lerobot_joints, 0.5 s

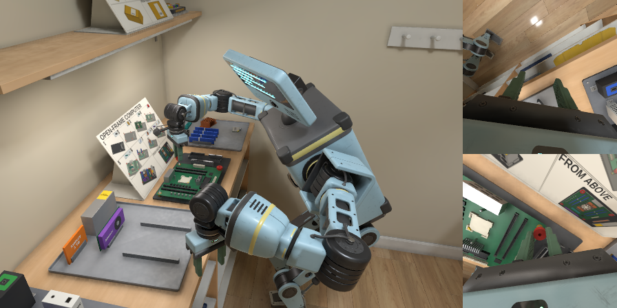R joints 124 45 -84 96 -89 97 -155, 551 -247 68, 0 0 -100, 44 -90 0, 24. L joints 143 74 -97 109 -81 99 -27, 459 411 112, 0 0 -100, 89 46 1, 58. Torso joints 316. Base. Camera 492 1002 786, -12 -86 -50, -99 13 2
{"right_j1.pos": 124.1, "right_j2.pos": 44.9, "right_j3.pos": -83.6, "right_j4.pos": 95.9, "right_j5.pos": -88.7, "right_j6.pos": 97.1, "right_j7.pos": -155.3, "right_grip.pos": 22, "left_j1.pos": 142.6, "left_j2.pos": 73.7, "left_j3.pos": -97.2, "left_j4.pos": 109.1, "left_j5.pos": -81.3, "left_j6.pos": 99.1, "left_j7.pos": -26.8, "left_grip.pos": 52, "t1.pos": 315.9, "forward.pos": 0.0, "left.pos": 0.0, "turn_left.pos": 0.0}

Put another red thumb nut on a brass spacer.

{"right_j1.pos": 123.3, "right_j2.pos": 45.0, "right_j3.pos": -83.8, "right_j4.pos": 96.1, "right_j5.pos": -89.3, "right_j6.pos": 96.2, "right_j7.pos": -155.1, "right_grip.pos": 0, "left_j1.pos": 142.6, "left_j2.pos": 73.8, "left_j3.pos": -97.2, "left_j4.pos": 109.1, "left_j5.pos": -81.2, "left_j6.pos": 99.1, "left_j7.pos": -26.8, "left_grip.pos": 52, "t1.pos": 316.0, "forward.pos": -0.1, "left.pos": -0.2, "turn_left.pos": 0.0}
